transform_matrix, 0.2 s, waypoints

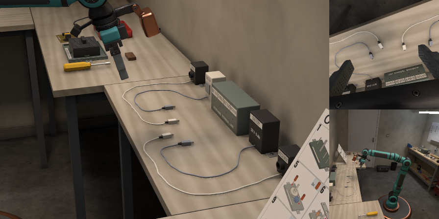R 533 -242 1073, 26 -7 -96, 25 97 -1, 110. Camera 61 -1585 1567, 37 84 -40, 91 -41 -2
matrix: -0.933 0.254 0.256 0.533 0.243 0.967 -0.073 -0.242 -0.266 -0.006 -0.964 1.073; gripper: 0.110

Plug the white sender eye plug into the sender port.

matrix: -0.911 0.291 0.292 0.524 0.277 0.957 -0.090 -0.236 -0.305 -0.001 -0.952 1.068
